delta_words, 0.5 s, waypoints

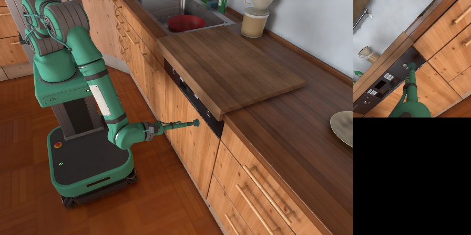R 96 679 664, 88 23 42, 24 55 -80, 40. Camera 1498, 1 70 71, 100 -2 0

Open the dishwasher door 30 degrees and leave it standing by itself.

R right 80 down 22 away 32 tipaway 0
